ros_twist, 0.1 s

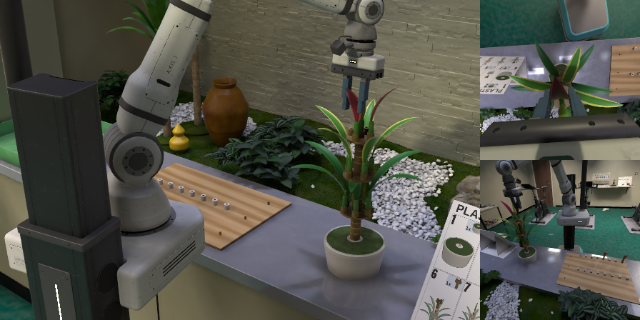R 443 -353 462, -11 2 -99, 17 99 0, 29. Base. Camera -988 -831 999, 80 44 -41, 47 -88 -2

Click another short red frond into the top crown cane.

twist: {linear: {x: 0.000, y: -0.001, z: -0.031}, angular: {x: 0.00, y: 0.00, z: 0.00}}
gripper: {position: 0.000}
cmd_vel: {linear: {x: 0.000, y: 0.000}, angular: {z: 0.00}}
